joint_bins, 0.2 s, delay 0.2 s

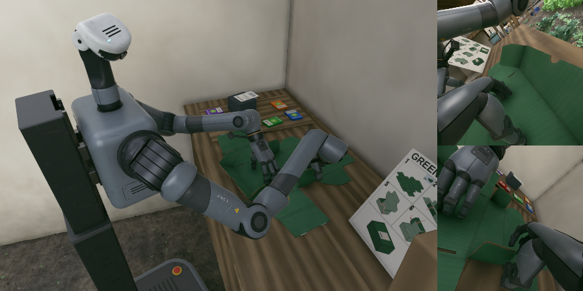R joints 33 29 -11 83 60 -77 -46, 657 -209 862, 11 0 -99, 46 89 5, 19, tips 17 21 107, 26 71 109, 6 44 75, -13 40 66. L joints 40 20 -44 94 66 -74 -37, 513 -76 838, 1 -2 -100, 7 100 -2, 83, tips 17 3 124, 28 -96 125, 6 -97 125, -17 -97 121. Torso joints 636. Base. Camera -70 -776 1613, 41 71 -57, 84 -53 -6

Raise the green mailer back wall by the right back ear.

128 128 128 128 128 128 128 26 128 129 128 128 125 128 128 128 128 128 128 128 128 128 128 128 128 128 128 182 128 128 128 128 128 128 128 128 128 128 128 128 128 128 128 128
